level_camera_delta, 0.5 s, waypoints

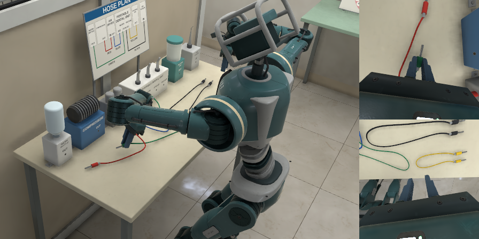R 285 951 1798, -5 100 2, 35 0 94, 31. L -129 1125 1406, -28 94 -20, -57 0 82, 13. Base. Camera 1977, 5 57 82, 100 -8 0

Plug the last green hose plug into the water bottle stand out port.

R500500500 L455467460500548499487 B500500500
